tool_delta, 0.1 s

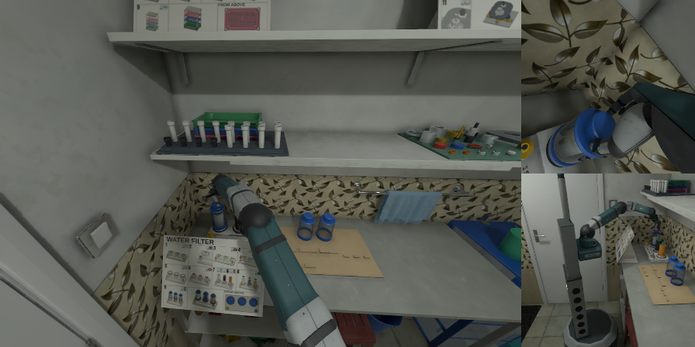R -244 637 746, 0 100 0, -47 0 88, 28, tips 15 17 124, 15 76 125, 7 45 62. Base. Camera 847, 0 50 86, 100 0 0

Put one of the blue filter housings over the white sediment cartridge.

R500500505500500500486t501520496i502479496m500500500 B500500500
